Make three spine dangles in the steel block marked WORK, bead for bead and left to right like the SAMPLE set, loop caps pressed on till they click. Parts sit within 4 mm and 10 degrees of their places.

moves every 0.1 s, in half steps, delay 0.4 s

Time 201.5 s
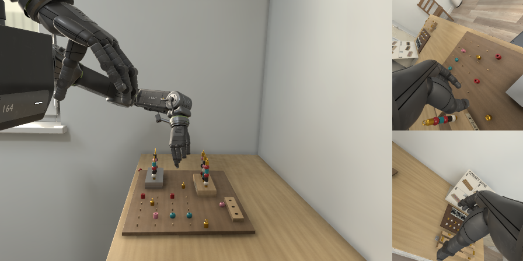C511 R465510354500600500600500491081t513490603i518589604m503590605r489590602l476588586e384486311 L489575488510599510501490600014t512480605i513442605m506463562r492466555l482467550e427527550

L593562436493476505500
L567560453494480503500
L539554471
L517536488
hold
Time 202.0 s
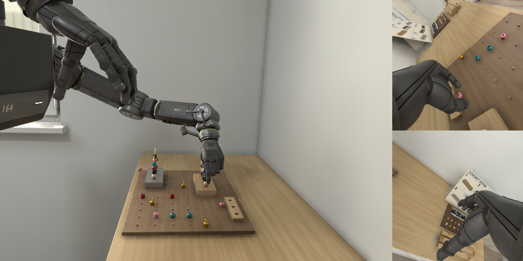C511 R465510354500600500600500491081t513490603i518589604m503590605r489590602l476588586e384486311 L512583472501600503483497599014t512480605i513442605m506463562r492466555l482467550e444534527

L500506502
hold
hold
hold
L498508502
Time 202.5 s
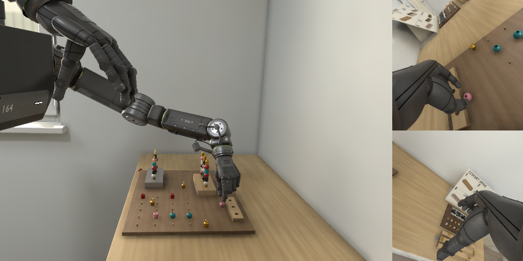C511 R465510354500600500600500491081t513490603i518589604m503590605r489590602l476588586e384486311 L521592465499600500475499597014t512480605i513442605m506463562r492466555l482467550e450535513

L498520502
L498528502
L498530502498498498500
L498520500
hold
hold
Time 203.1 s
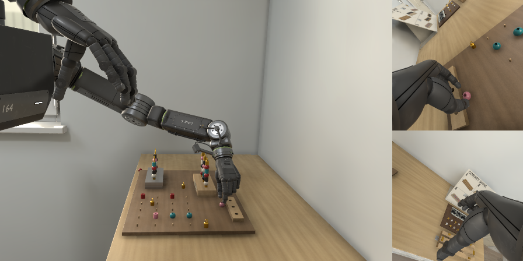C511 R465510354500600500600500491081t513490603i518589604m503590605r489590602l476588586e384486311 L522594465499600501475499597014t512480605i513442605m506463562r492466555l482467550e450536512

Lt500496500i500503500
Lt500493500i500505500
Li500505500
Lt500494500i500505500
Lt500494500i500505500
